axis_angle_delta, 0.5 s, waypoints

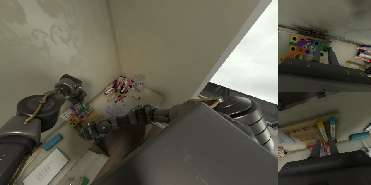R 523 138 66, 59 26 -77, -40 92 1, 27. L 727 111 138, 31 13 -94, 40 -92 0, 23. Base. Camera 114 -43 758, 54 -36 -76, -56 -83 0

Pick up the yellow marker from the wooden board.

right position: 2.7 1.2 -3.8; gripper: 0.0
left position: -0.3 -0.1 0.9
base: 0.0 0.0 0.0
